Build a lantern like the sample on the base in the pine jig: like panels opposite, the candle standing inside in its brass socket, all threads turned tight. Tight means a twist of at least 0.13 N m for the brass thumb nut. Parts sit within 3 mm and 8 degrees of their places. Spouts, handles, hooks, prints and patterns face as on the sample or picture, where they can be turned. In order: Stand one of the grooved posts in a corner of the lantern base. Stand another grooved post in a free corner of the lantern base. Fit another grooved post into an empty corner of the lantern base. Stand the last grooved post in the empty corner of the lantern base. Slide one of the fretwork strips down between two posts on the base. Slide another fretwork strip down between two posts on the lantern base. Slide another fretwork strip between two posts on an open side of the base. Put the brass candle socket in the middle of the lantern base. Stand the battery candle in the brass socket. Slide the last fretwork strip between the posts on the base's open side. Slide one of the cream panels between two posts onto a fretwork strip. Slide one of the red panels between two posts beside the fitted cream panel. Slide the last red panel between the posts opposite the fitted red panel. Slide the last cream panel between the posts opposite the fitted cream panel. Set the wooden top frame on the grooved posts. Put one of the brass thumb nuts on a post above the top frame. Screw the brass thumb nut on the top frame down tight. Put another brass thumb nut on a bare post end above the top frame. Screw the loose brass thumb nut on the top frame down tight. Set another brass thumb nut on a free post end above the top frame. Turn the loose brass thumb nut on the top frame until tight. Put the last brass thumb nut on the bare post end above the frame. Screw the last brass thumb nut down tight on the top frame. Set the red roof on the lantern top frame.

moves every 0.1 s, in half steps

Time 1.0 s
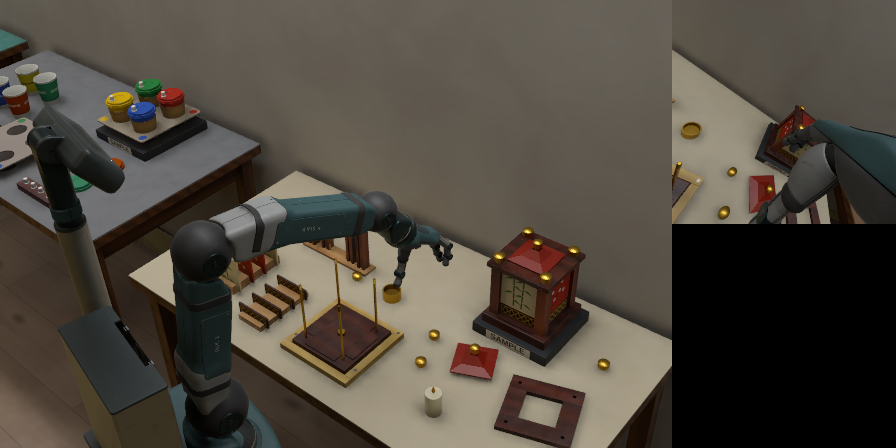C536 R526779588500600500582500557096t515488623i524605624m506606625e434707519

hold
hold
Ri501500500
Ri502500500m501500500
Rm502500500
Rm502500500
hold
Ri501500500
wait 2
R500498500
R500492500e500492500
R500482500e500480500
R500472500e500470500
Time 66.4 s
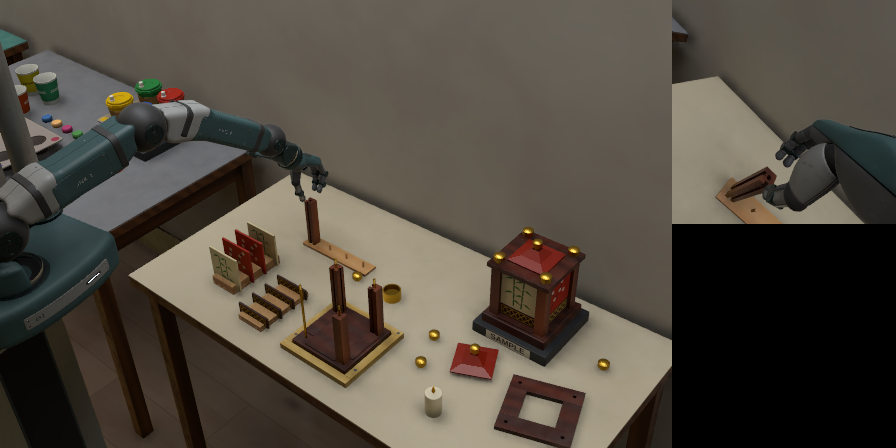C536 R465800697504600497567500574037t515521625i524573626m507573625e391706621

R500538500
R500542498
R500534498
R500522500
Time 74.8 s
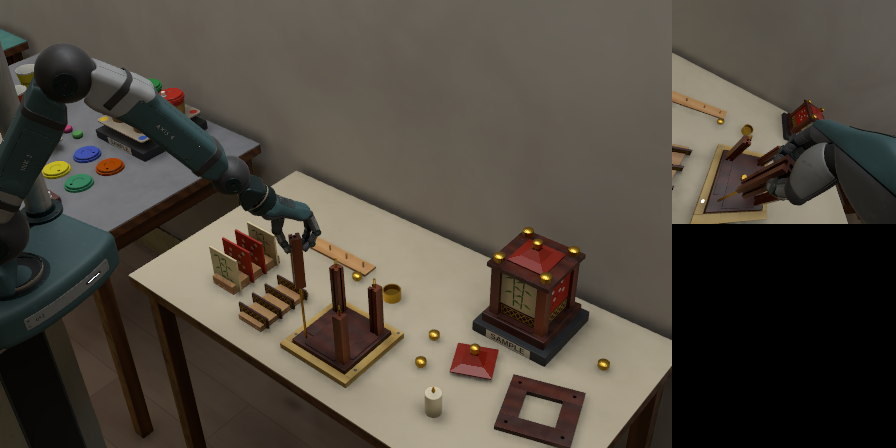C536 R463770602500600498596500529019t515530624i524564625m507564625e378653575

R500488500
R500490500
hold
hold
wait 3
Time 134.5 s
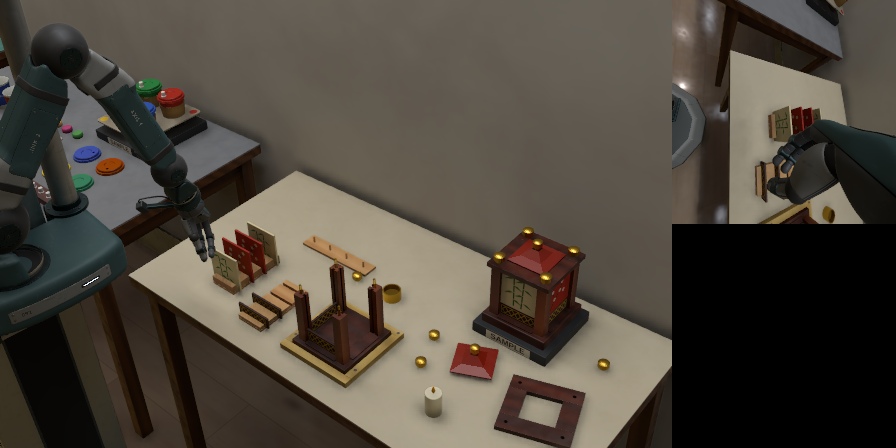C536 R408793629520587455511544589016t515531624i524563626m506562625e368655601

hold
hold
hold
hold
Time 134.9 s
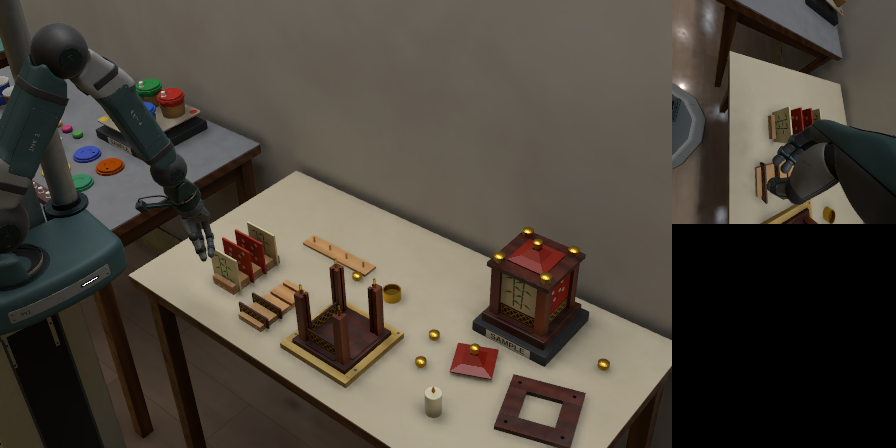C536 R408793629520587455511543589016t515531624i524563626m506562625e368655602

hold
hold
hold
hold
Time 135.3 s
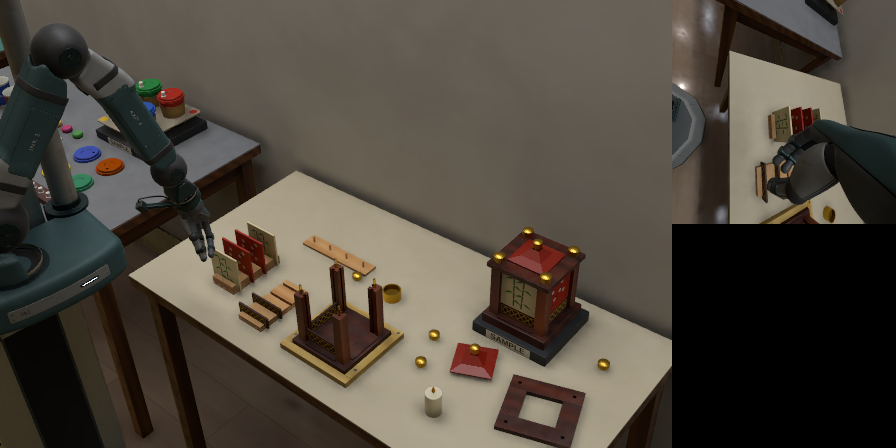C536 R408793629519587455511543589016t515531624i524563626m506562625e368655602

R512510500505508497500t500499500i500501500m500501500 B500500500
R528524500509516495500
R552544502516530490500
R570560502522540487500
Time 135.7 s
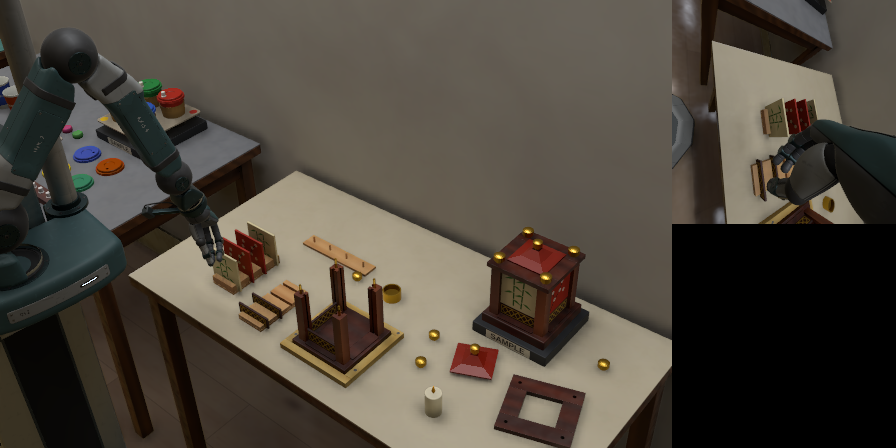C536 R414798629517589459523537590017t515531624i524563626m506563626e373659603

R579568501527544484500
R581570500529542484500
R579570499531542484500
R575568501531538484500
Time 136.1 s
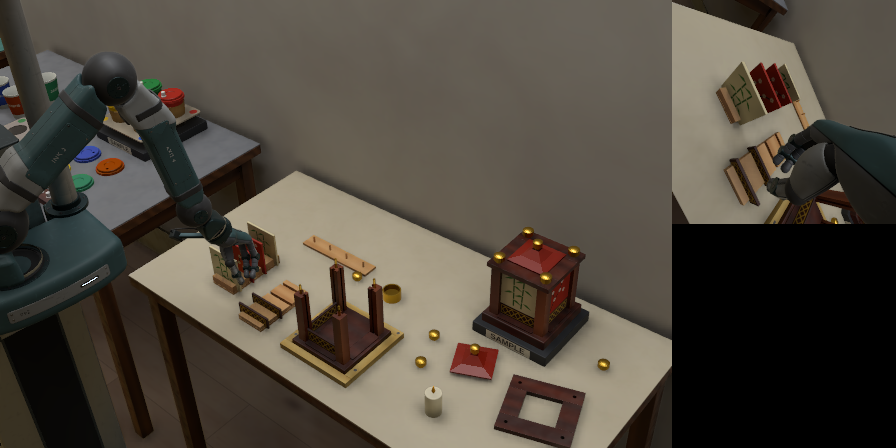C536 R430813630516595472554516583018t515530624i524563626m506563626e388673605

R561560499524530485500
R545552498518522488500
R524540499511512494500
R508530499
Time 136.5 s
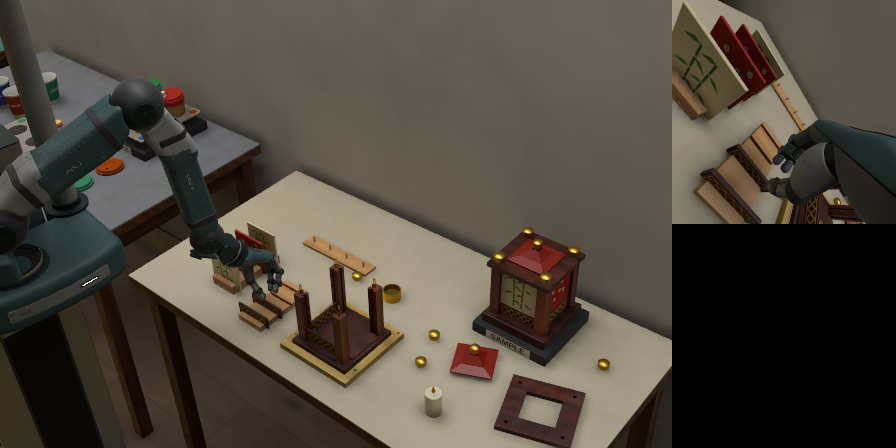C536 R440824630518597482567501574018t515530624i524563626m506563626e396686606

R502518500
hold
hold
hold
hold
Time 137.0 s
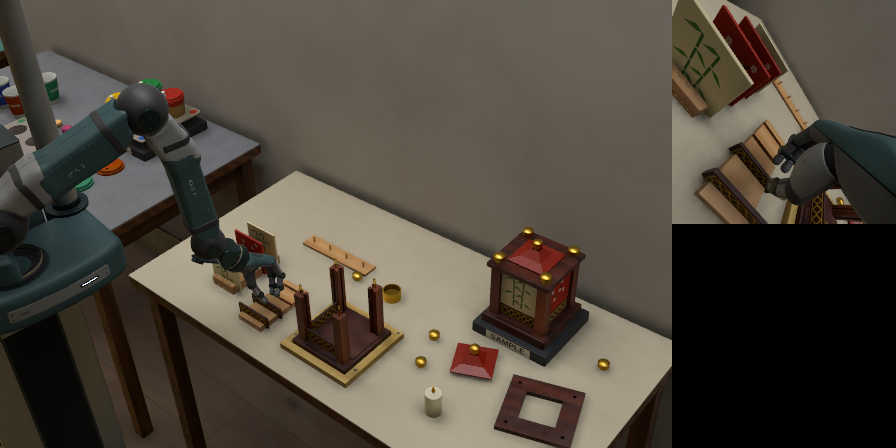C536 R441827630519597482568500574018t515530624i524563626m506563626e397689607

R500510500
R500522500
R500530500
R500530500
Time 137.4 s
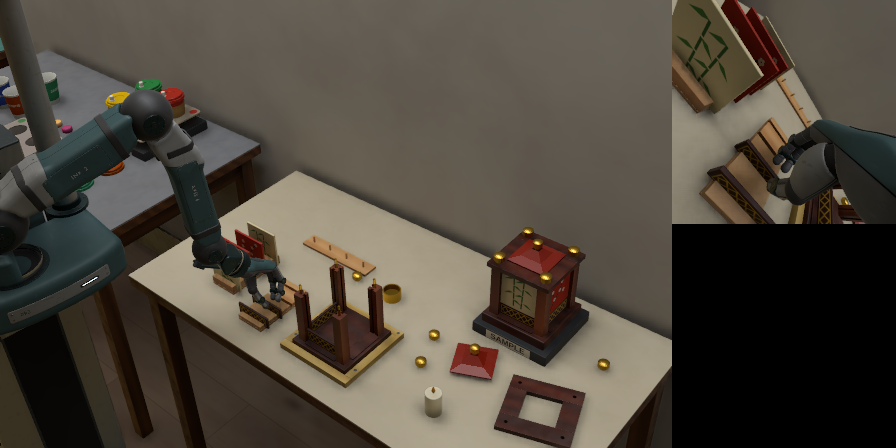C536 R441831630519597482568500574018t515530624i524563626m506563626e399692607

R500524500
R500514500
R498506500
hold
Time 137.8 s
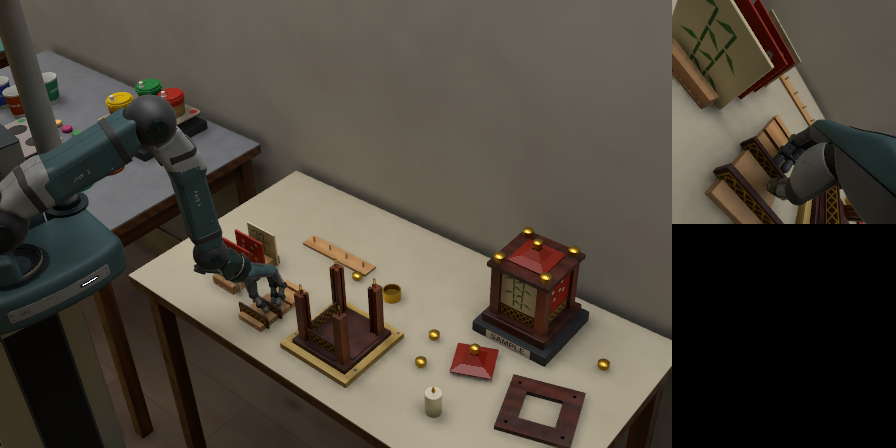C536 R441834630519597482568500574017t515530624i524563626m506563626e400695608

hold
Rt500505500i500494500m500494500
hold
Rt500505500i500493500m500494500
Rt500505500i500493500m500494500
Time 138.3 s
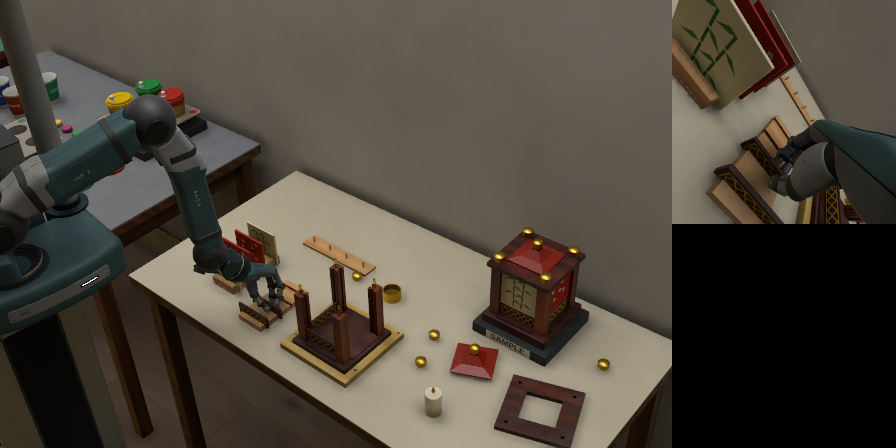C536 R441834630519597482567500574007t515535624i524558626m506557626e400695608

Rt500504500i500493500m500494500
Rt500505500m500495499
R500502498t501504498i499497498m500498498
Rt501504498
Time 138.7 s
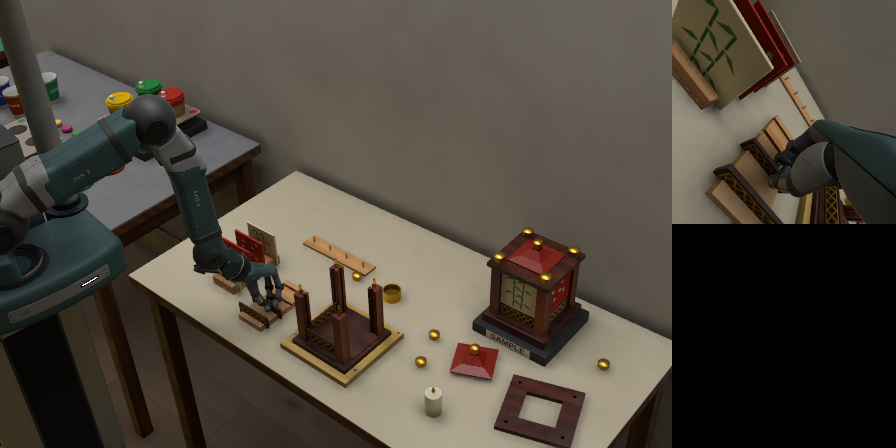C536 R441834630519597482568500574002t515536625i525553626m507554626e400695608

hold
Ri499498499
hold
hold
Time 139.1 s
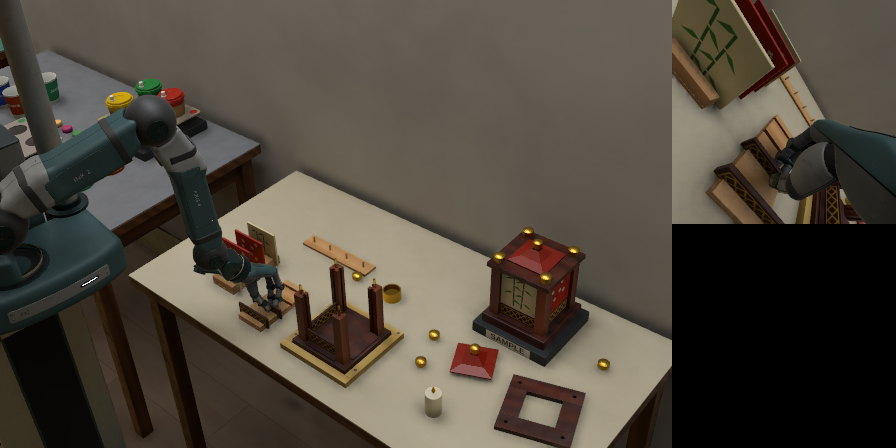C536 R441834630519597482568500574002t515536624i524554625m507554625e400695608

R500480500
R502456500
R509428505
R521410511
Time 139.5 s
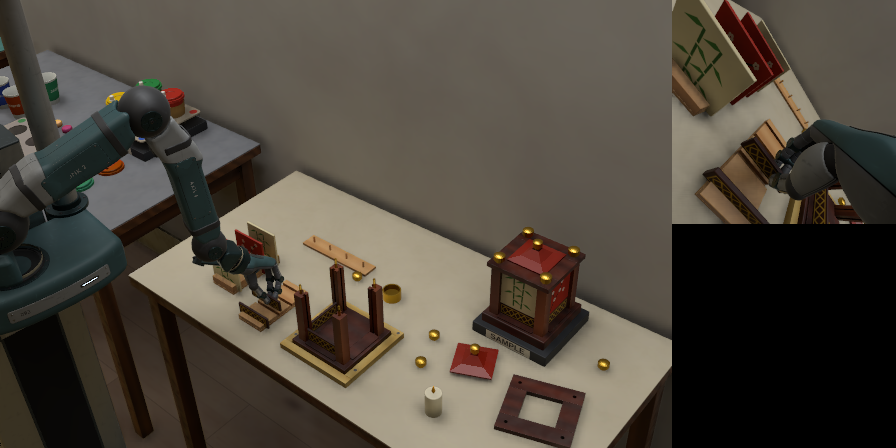C536 R441826631519597482567500574002t515536624i524554626m507554625e397688607

R539408522
R558418531
R573438539
R579454542
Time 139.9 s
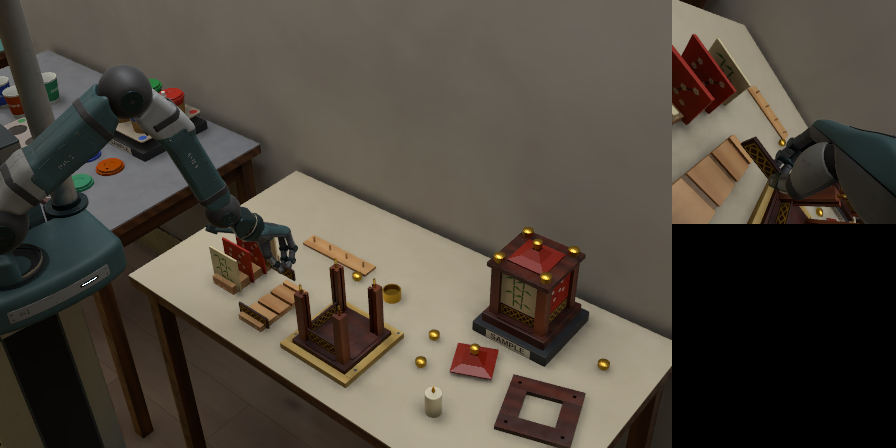C536 R453809637519597482567500574002t515536624i524554626m507554625e392677604

R564472534
R541484522
R519492511
R505496505
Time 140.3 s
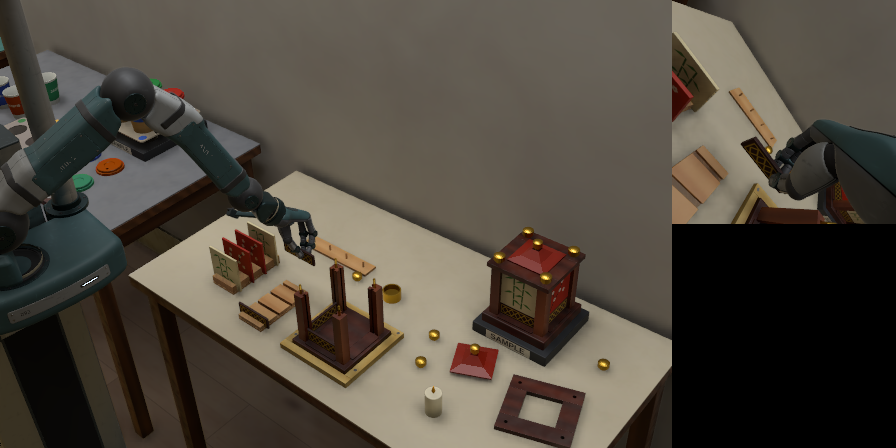C536 R462804642519597482568501574002t515536624i524554626m507554625e393679604

hold
R500500500t500503499i500498500m499499500
hold
B503500502
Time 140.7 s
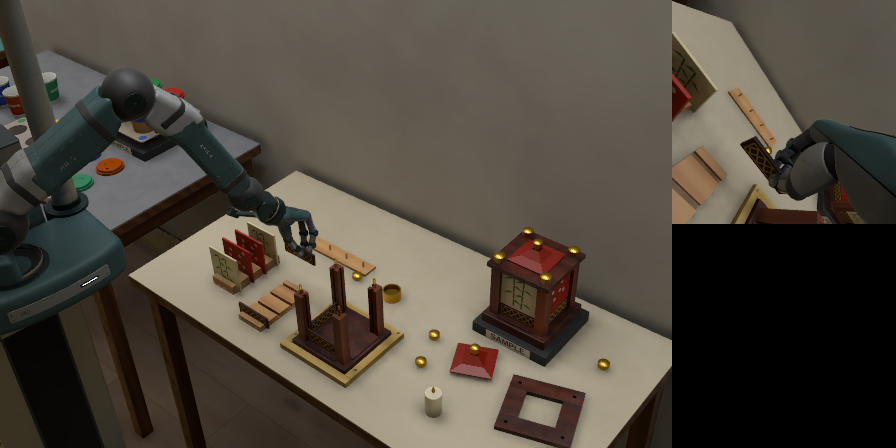C536 R463804642519597482568500574003t515537624i524554626m506555626e393679604

B509500506
B517500511
B524500514
B531500518
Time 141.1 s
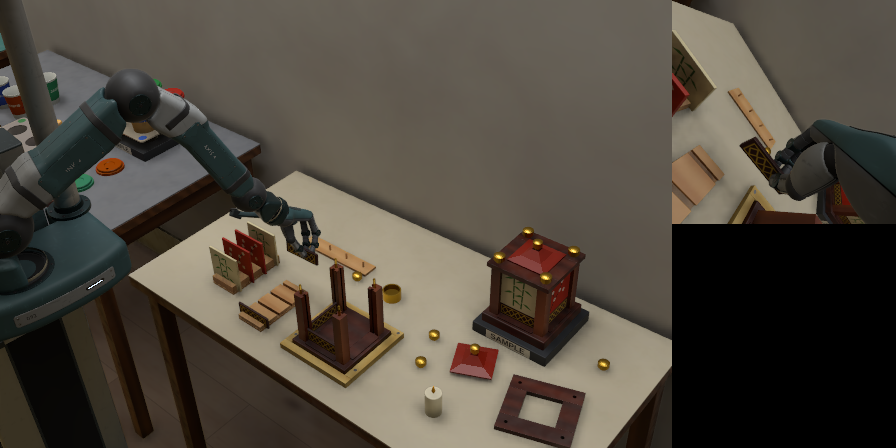C536 R464804642520597483566500575003t515536624i524554626m506555626e396679602

B537501522
R500500500 B543501527
B548501530
R500500500 B554501533
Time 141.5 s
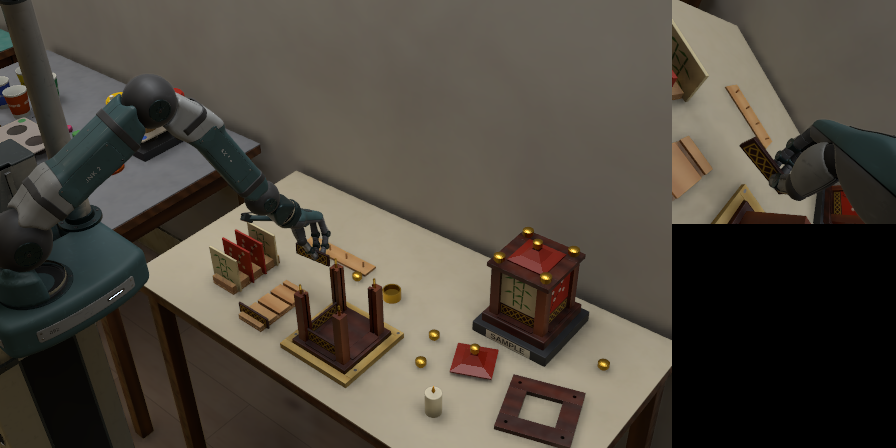C536 R472804640521597484559500581003t515536624i524554626m506555626e407679595

B558502537
B562502540
R500500502 B566503542
B569503544
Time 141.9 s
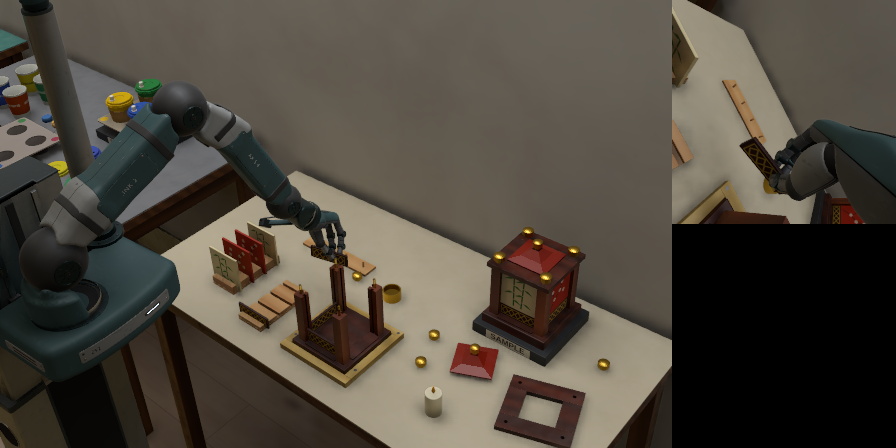C536 R480804638522597487551500586003t515536624i524554626m506555626e422679586

B571503545
B573503545
B575503547
B575503548
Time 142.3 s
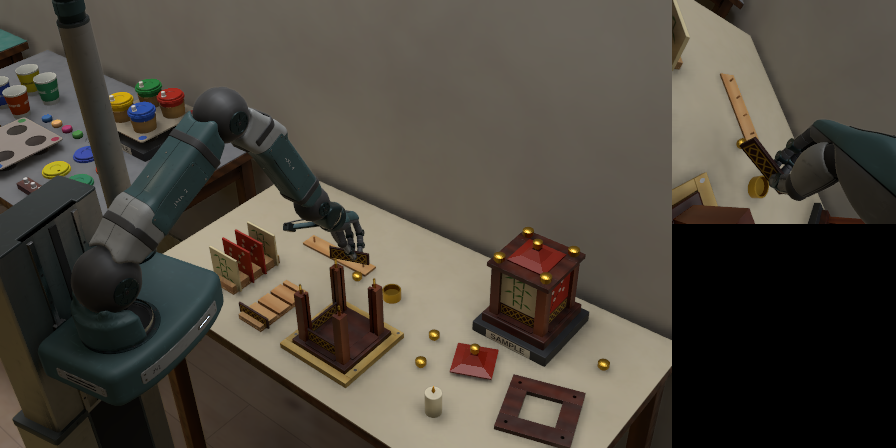C536 R494804638524597490537500593003t515536624i524554626m506555626e442679578

B574504548
B573504547
B571503544
B569503542
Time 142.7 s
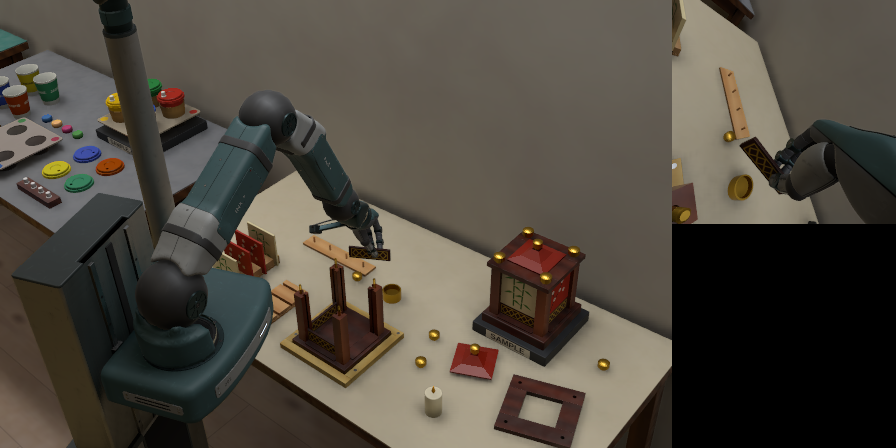C536 R506804639525597494523500597003t515536624i524554626m506555626e463679573

B566503542
B563503540
B559502536
B554502533
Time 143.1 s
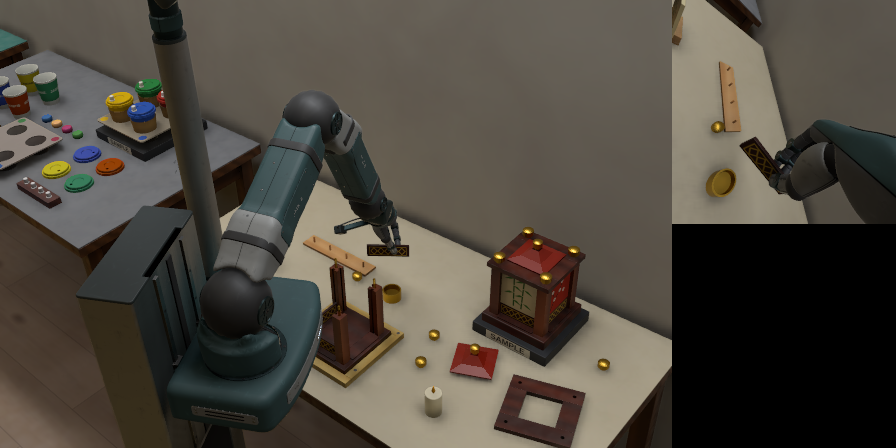C536 R516804642526597497512500599003t515536624i524554626m506555626e482679570

B549502531
B543502528
B538501523
B531501518
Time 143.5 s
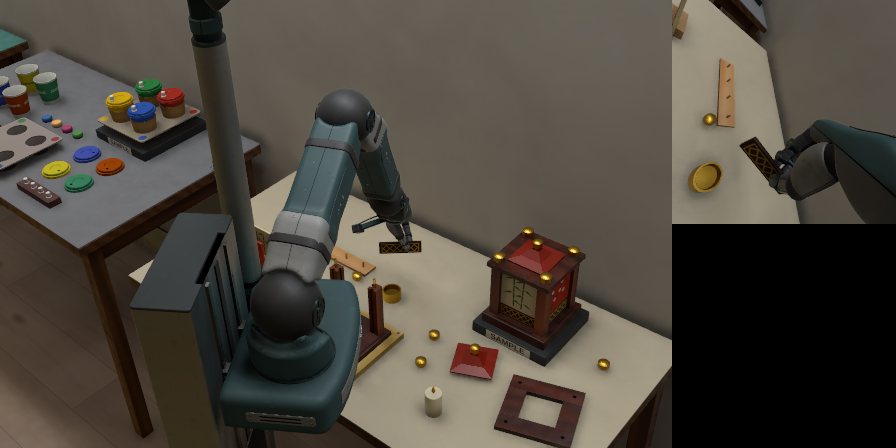C536 R523804644526597499503500600003t515536624i524554626m506555626e495679570

R502498498 B524501514
B518501510
B511501506
hold
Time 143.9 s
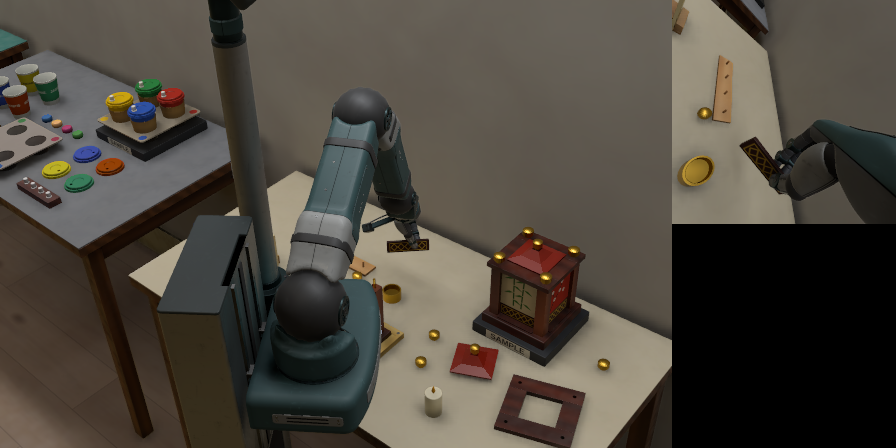C536 R527804645526597500500500600003t515536624i524554626m506555626e501679570

hold
hold
hold
hold
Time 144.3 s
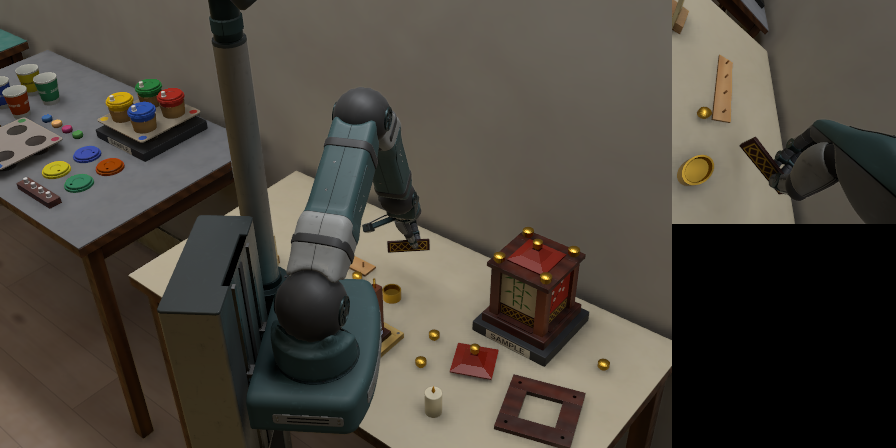C536 R527804645526597500500500600003t515536624i524554626m506555626e501679570

hold
hold
hold
Ri499497498
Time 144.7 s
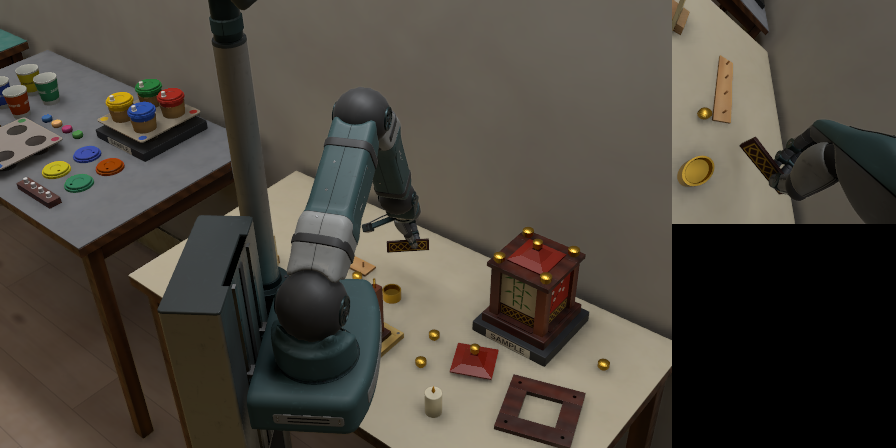C536 R526804645526597500500500600003t515536624i524554626m506555626e501679570

hold
B500500500
R498488498
R497470493498498500500
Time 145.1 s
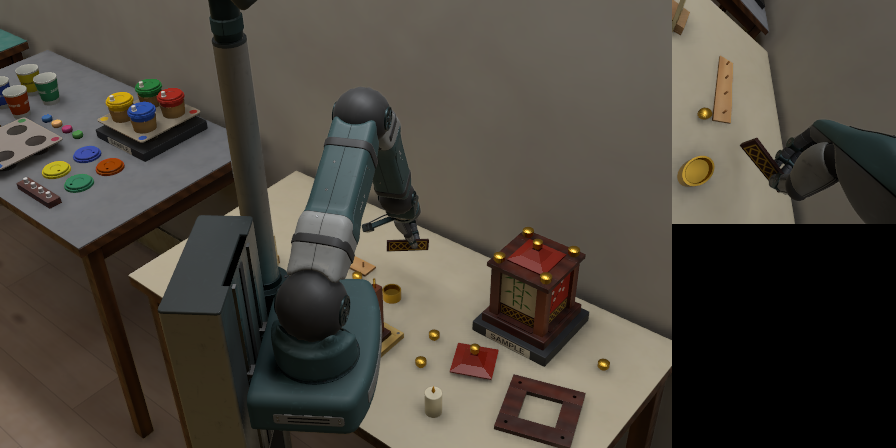C536 R526804645526597500500500600002t514536624i524553625m506555626e501678570

R485460480494492497500
R470464459489484494500
R456470441483474489500
R446476427477468489500
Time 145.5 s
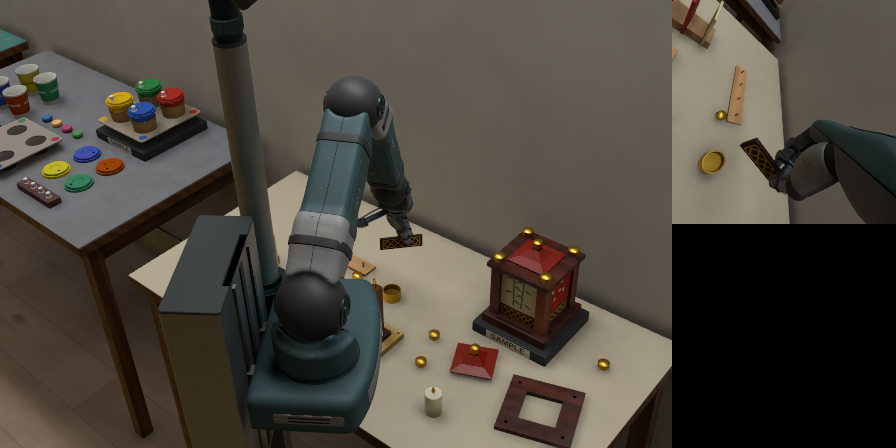C536 R521796638531595496489508599002t514536624i524553625m506555626e497669565

R441478421475464488500
R439478416475462488500i499499500
R439478416477462489500
R439478416477460491500
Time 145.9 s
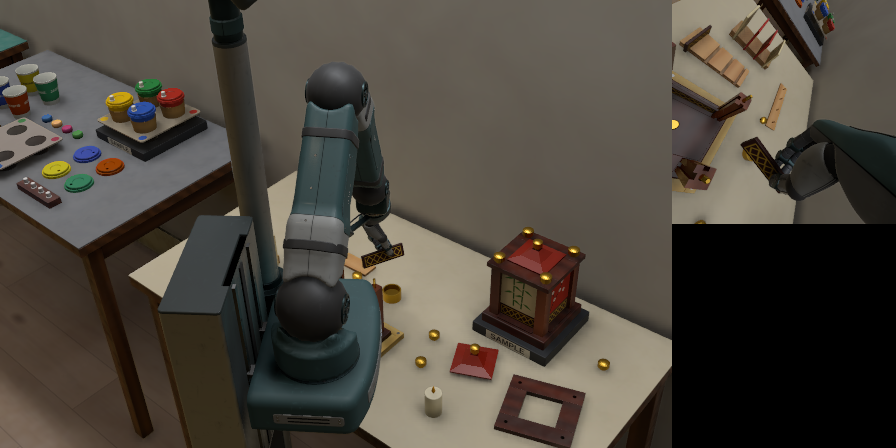C536 R509791620541591491464525590003t514536624i524554626m506555626e490659556

R439480416477458491500
R441480419477458491500
R448488428481462493500
R456498441485470494500
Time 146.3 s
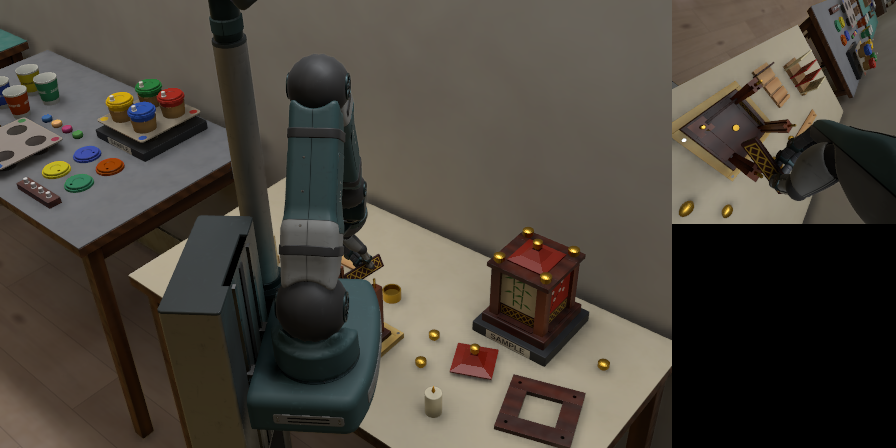C536 R497787604550586491442541571003t514536624i523554626m506555626e484652548

R470518459488478496500
R481538477492486499500
R491542491496494499500
R496528497
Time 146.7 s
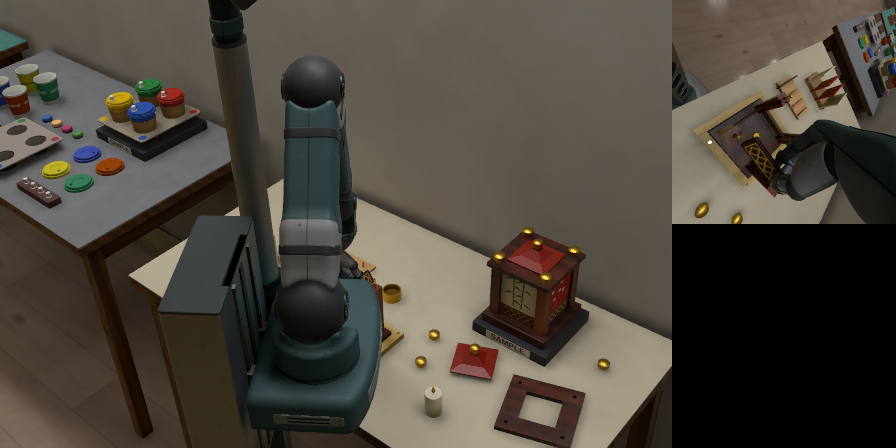C536 R493792598552585492436546562003t514536624i523554626m506555626e482654551

R498512500
R498504498
R498502500
hold
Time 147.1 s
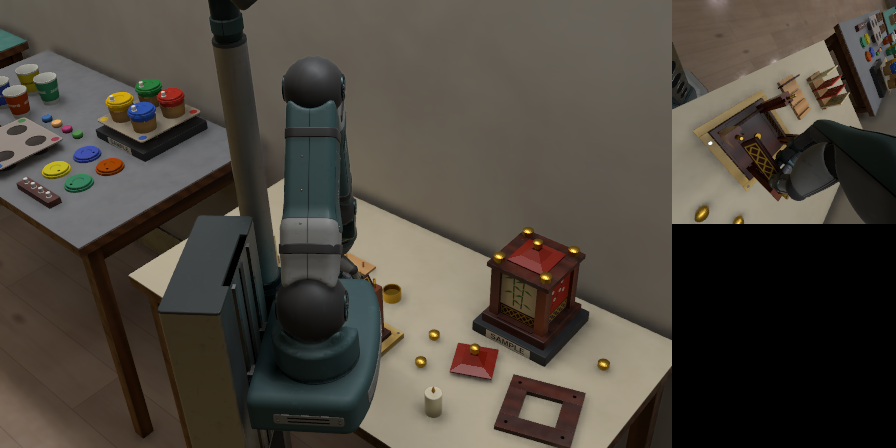C536 R493795598552585492436546562003t514536624i523554626m506555626e483655553

hold
hold
R498500500502498500500
R498502498506498499500
R498504498
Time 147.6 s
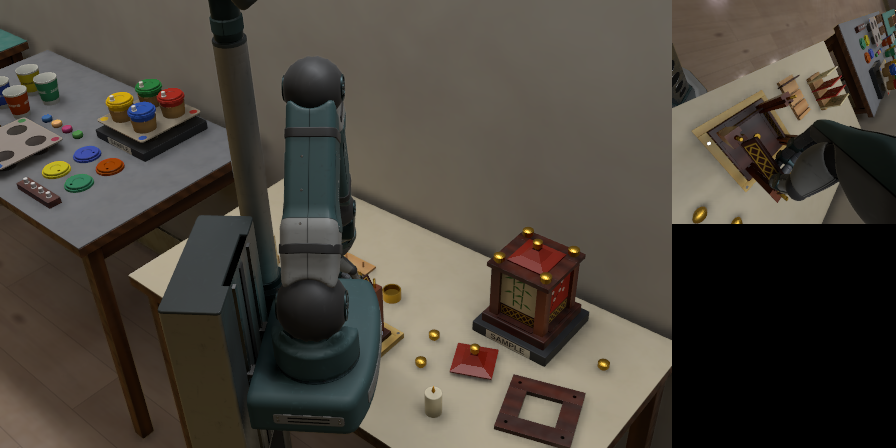C536 R493795598553585494435545562003t514536624i523554626m506555626e482655553

hold
R500504500
R500506500
hold
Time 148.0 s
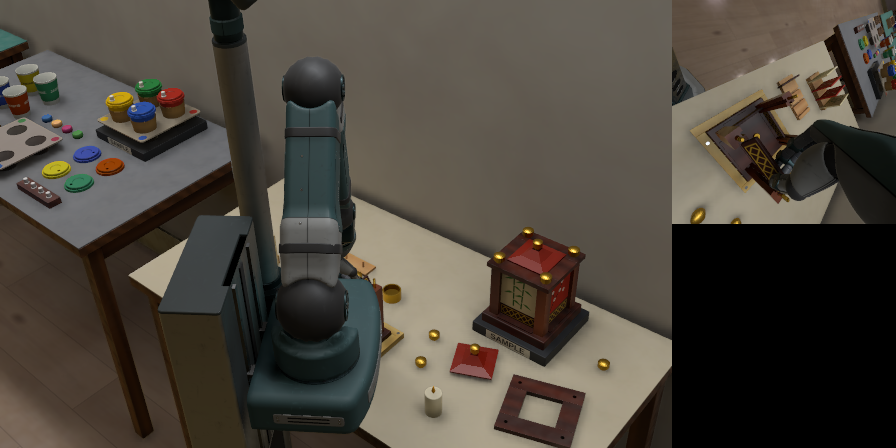C536 R492796598553585495435544562003t514536624i523554626m506555626e482656553

R498502498498500500500
R498504500494500501500
R498506502492500501500
R499504504
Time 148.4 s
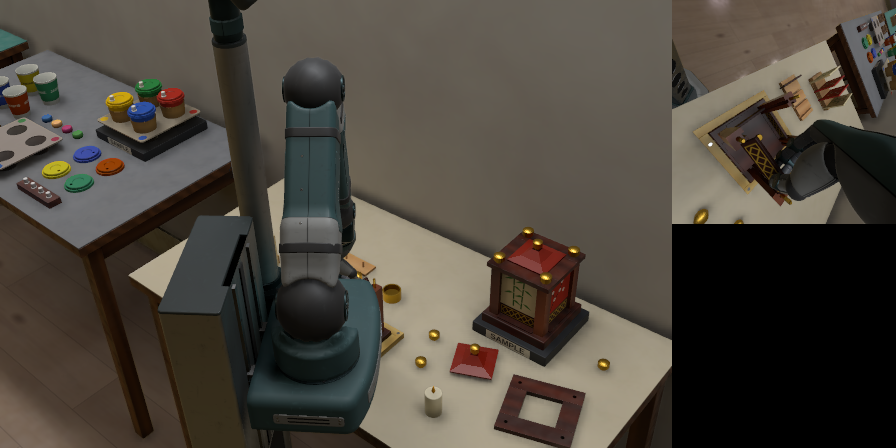C536 R492797598552585492435546561003t514536624i523554626m506555626e482657554

R497502504
R498504502
R500506500
hold
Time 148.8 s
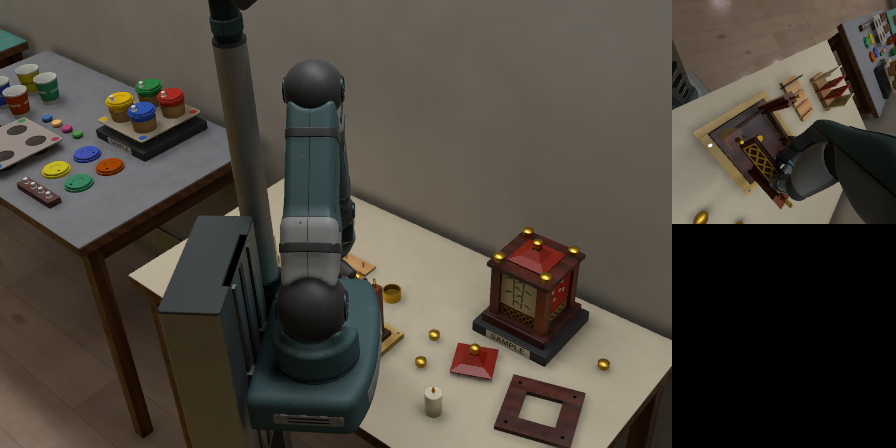C536 R492798598552585491435546560003t514536624i523554626m506555626e482657555

hold
hold
hold
hold
R505500497502506502500
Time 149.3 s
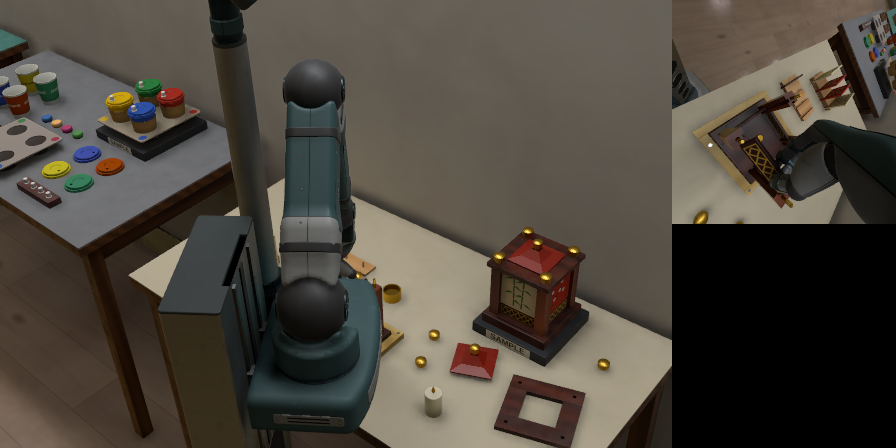C536 R492798598552585491435546560003t514536624i523554626m506555626e482657555

R509500495504514503500
R509502493506516503500
R507506493506514503500
R507512493504510503500
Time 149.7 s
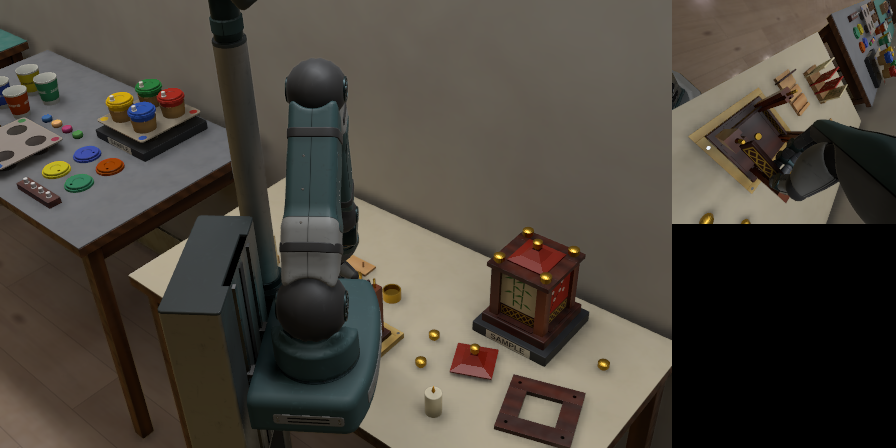C536 R493798597550586489440543567003t514536624i523554625m506554626e483657555

R507520495502508502500
R505532497
R502542498
R502558500500500500500
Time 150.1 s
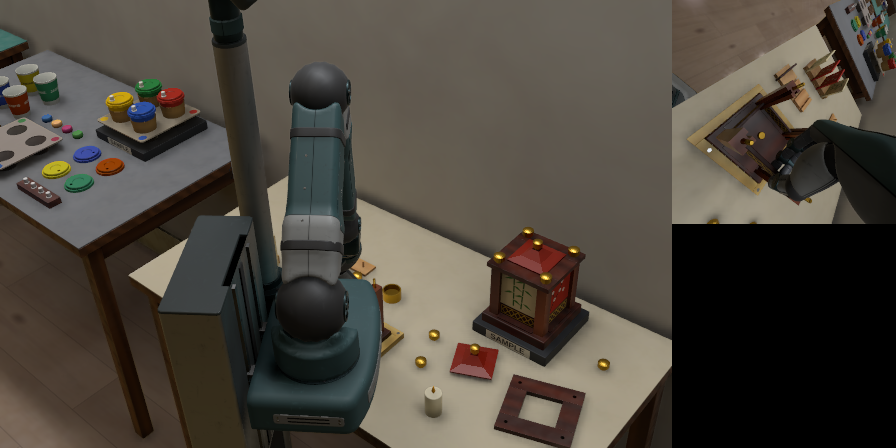C536 R494805596548587488443542571004t515535624i523554625m506554625e485662560

R500572500
R500580500
R500580500
R500566500
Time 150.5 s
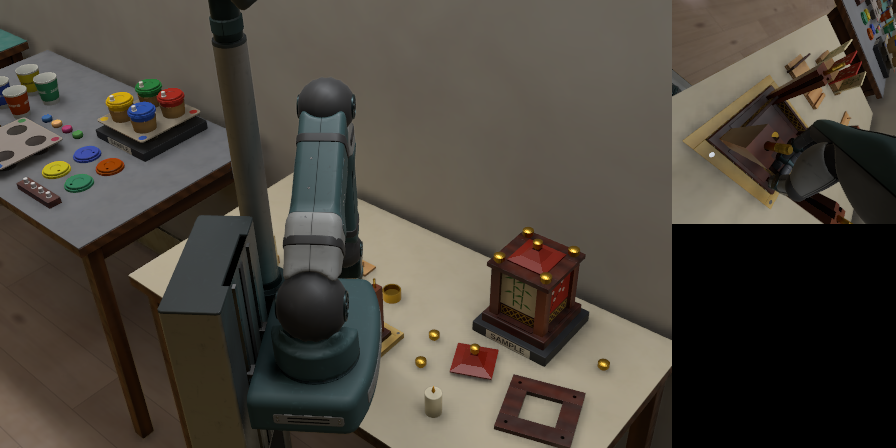C536 R494821596548587488443542571004t515535624i523554625m506554625e486675571

R500552500
R500534500
R500520500
R500508500
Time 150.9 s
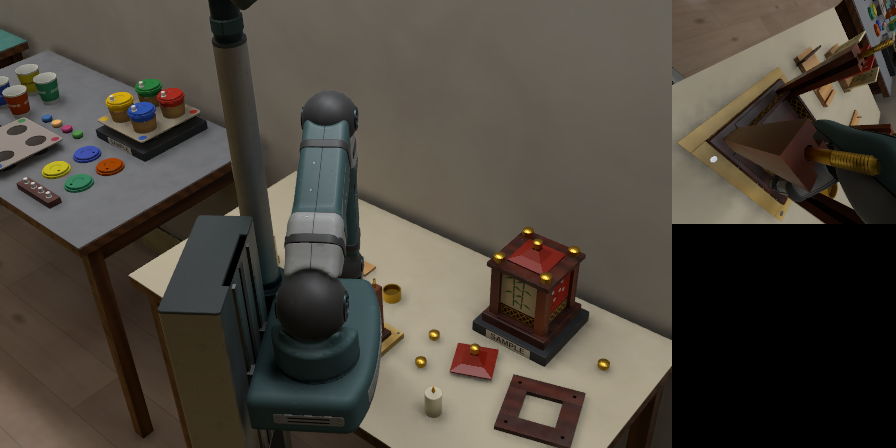C536 R494829597548587488443542571004t514535624i523554625m506555626e487682576

hold
hold
R500500498t500505499i501499500m500497499
hold
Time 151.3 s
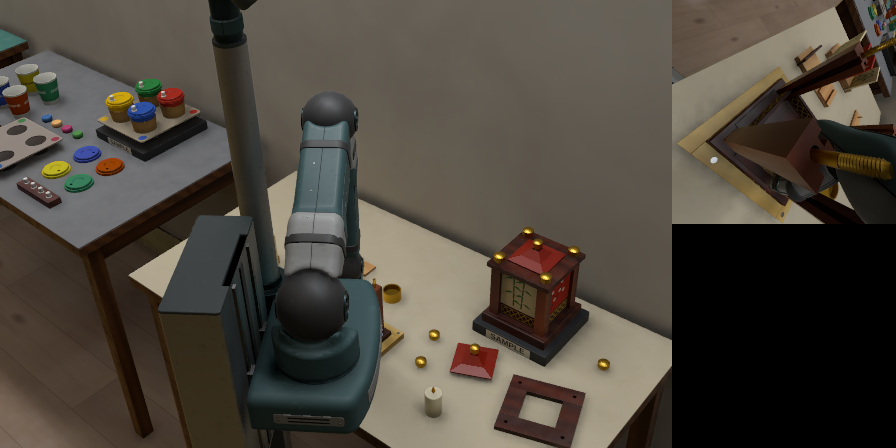C536 R494829597548587488443542571004t514535625i524554626m506555626e487683576

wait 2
Rt500503499m500499499
Rt500500499i499500500m499500500
Rt500498500i500502500m500502500
Rt500496500i500505500m500504500
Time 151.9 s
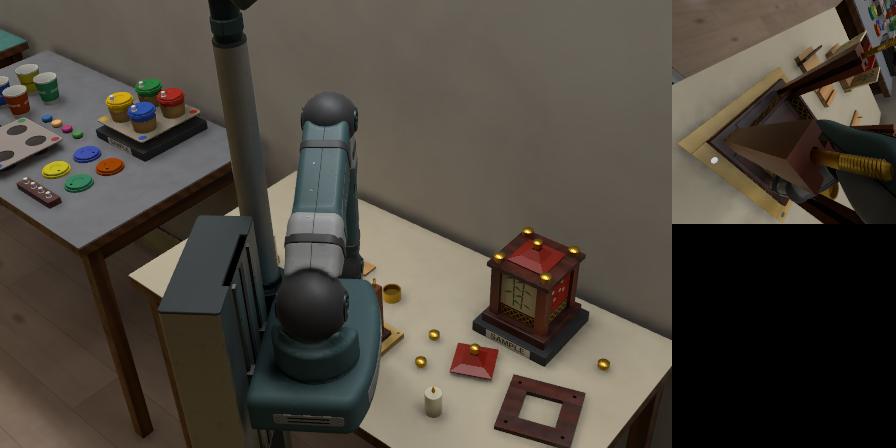C536 R494829596548587488443542571007t514533624i524555626m506556626e487683576

Rt501495500i501510500m500508500
Rt501497500i500507500m500506500
Rt501500500
Rt501502500
Rm501500500
